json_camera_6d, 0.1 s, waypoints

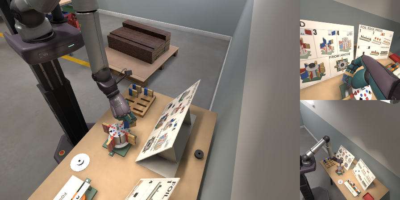R -81 82 767, 33 60 73, 35 64 -68, 7, tips 15 36 124, 24 57 125, 5 57 125, -10 43 56, -22 41 51. Base. Camera 1625, 3 -71 -71
{"arm": {"position": [-0.081, 0.082, 0.767], "rotation": [0.877, -0.480, 0.001, 0.353, 0.643, -0.680], "gripper": 0.007, "thumb": [0.015, 0.036, 0.124], "index": [0.024, 0.057, 0.125], "middle": [0.005, 0.057, 0.125], "ring": [-0.010, 0.043, 0.056], "little": [-0.022, 0.041, 0.051]}, "base": [0.000, 0.000, 0.000]}

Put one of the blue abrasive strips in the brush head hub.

{"arm": {"position": [-0.081, 0.086, 0.771], "rotation": [0.877, -0.481, 0.001, 0.353, 0.643, -0.680], "gripper": 0.000, "thumb": [0.016, 0.056, 0.116], "index": [0.022, 0.049, 0.122], "middle": [0.005, 0.046, 0.120], "ring": [-0.010, 0.043, 0.055], "little": [-0.021, 0.041, 0.051]}, "base": [0.000, 0.000, 0.000]}
